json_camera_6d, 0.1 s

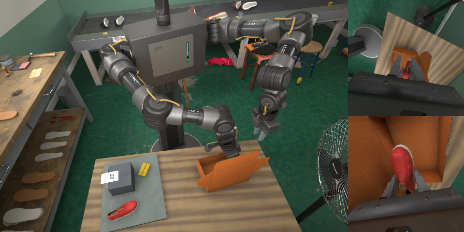R 264 217 876, 33 76 56, -19 -53 83, 43. L 363 81 832, 8 69 72, 26 68 -68, 26. Base. Camera 919, -8 -69 -72
{"right": {"position": [0.264, 0.217, 0.876], "rotation": [-0.927, 0.375, 0.030, -0.187, -0.529, 0.828], "gripper": 0.043}, "left": {"position": [0.363, 0.081, 0.832], "rotation": [0.962, -0.242, 0.124, 0.260, 0.682, -0.684], "gripper": 0.026}, "base": [0.000, 0.000, 0.000]}

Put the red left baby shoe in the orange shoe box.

{"right": {"position": [0.264, 0.219, 0.878], "rotation": [-0.927, 0.375, 0.027, -0.189, -0.528, 0.828], "gripper": 0.040}, "left": {"position": [0.363, 0.081, 0.832], "rotation": [0.962, -0.242, 0.125, 0.260, 0.682, -0.684], "gripper": 0.026}, "base": [0.000, 0.000, 0.000]}
